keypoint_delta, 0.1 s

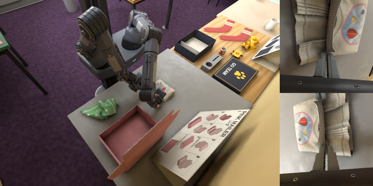R 60 793 565, 65 75 10, -59 59 -55, 5. L 152 797 475, 47 81 36, 59 -59 55, 3. Base. Camera 832, 1 83 55, 100 -2 0

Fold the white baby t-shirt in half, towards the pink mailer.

R500500500504496504496504496 L500500500509491508492509491 B500500500
